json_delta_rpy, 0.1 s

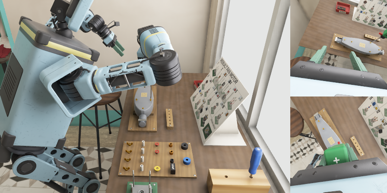R 485 -146 232, 27 19 -94, 58 -82 0, 42. L 477 142 248, 53 -34 -77, -54 -84 0, 75. Base. Camera -166 -1051 716, 49 72 -49, 83 -56 0

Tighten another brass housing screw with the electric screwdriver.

{"right": {"position": {"x": -0.1, "y": 0.2, "z": -4.8}, "grip": 0.29}}
